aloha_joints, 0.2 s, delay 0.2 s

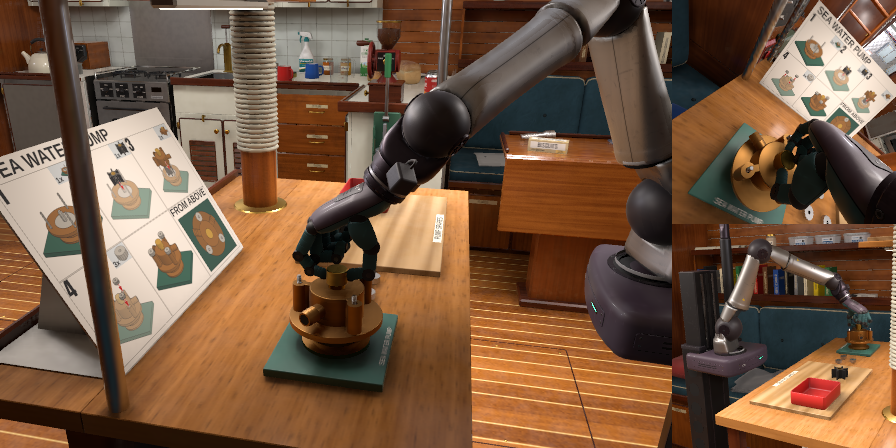R joints -20 27 30 90 -52 47 70, 517 333 101, 0 0 -100, 100 6 0, 12, tips 17 27 106, 18 65 107, 6 43 71, -10 40 64, -21 39 57. Torso joints 579. Base. Camera 341 964 432, 25 -90 -36, -96 -27 1
[-0.341, 0.468, 0.525, 1.574, -0.910, 0.825, 1.229, 0.13, 0.017, 0.027, 0.106, 0.018, 0.065, 0.107, 0.006, 0.043, 0.071, -0.010, 0.040, 0.064, -0.021, 0.039, 0.057, 0.579, 0.000, 0.000, 0.000]

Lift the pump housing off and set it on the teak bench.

[-0.344, 0.469, 0.524, 1.574, -0.912, 0.825, 1.231, 0.00, 0.021, 0.056, 0.091, 0.024, 0.038, 0.088, 0.006, 0.043, 0.067, -0.009, 0.040, 0.059, -0.020, 0.040, 0.054, 0.579, 0.000, 0.000, 0.000]
